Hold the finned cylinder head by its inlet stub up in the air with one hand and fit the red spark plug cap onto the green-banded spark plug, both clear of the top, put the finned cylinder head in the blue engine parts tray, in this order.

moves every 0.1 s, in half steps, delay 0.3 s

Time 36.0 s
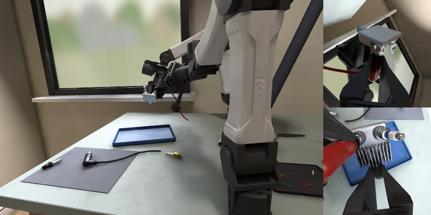C513 R487531427468574441406469512016 L499514421427514567440439448018

L578492428497500499500
R496474489494498507500 L590484410
R489490483511498500500 L587482414
R478506476531500492500 L572486424500500500500
R468520471549502488500 L544494451
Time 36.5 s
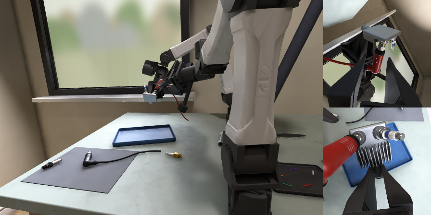C513 R488531426468573440406469512016 L506514415427514567440439448039

R465532470554502484500 L522496473
R468544471556502483500
R471556475554502484500
R476570477543502488500
R480578482528502494500 L501504497
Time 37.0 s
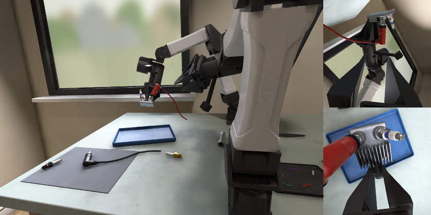C513 R484536423475589461403475505016 L519511402427515567440439449039

R486574486514502497500
R488560485
R489546489499500503500
R492538490499500503500
R492530490
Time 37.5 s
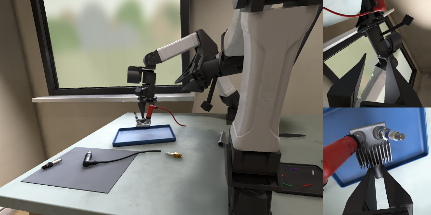C513 R481551421486598490401486501016 L519511402427515567440439449039

R493522492
R493510492
R494502489
hold
hold
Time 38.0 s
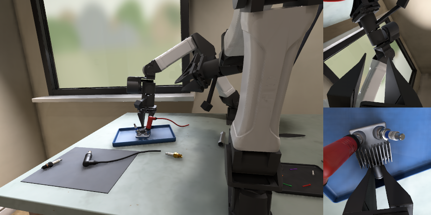C513 R480563420486599493401486501016 L519511402427515567440439449039

R499498496496500501520
R504488499
R508468499
R508444504
R507414508499500503500
R504394511
R505386507
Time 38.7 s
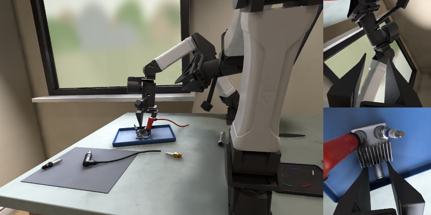C513 R481561420486599492401486501036 L519511402427515567440439449039

R506396504
R505428502
R504460500
hold
hold
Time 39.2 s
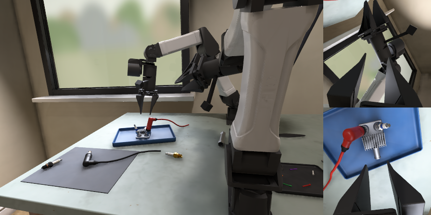C513 R482544422485599492401485501036 L519511402427515567440439449039

hold
R498490501
hold
hold
hold
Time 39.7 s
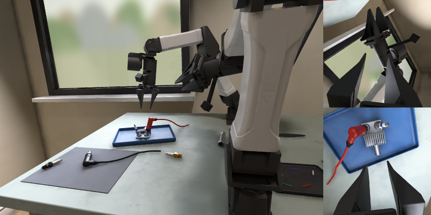C513 R483538422486599492401486501036 L519511402427515567440439449039

hold
hold
hold
hold
hold
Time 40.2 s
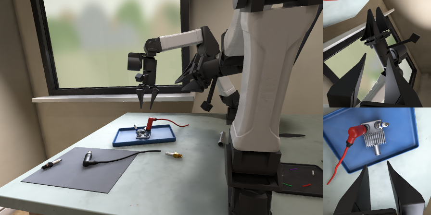C513 R483538422486599492401486501036 L519511402427515567440439449039

done
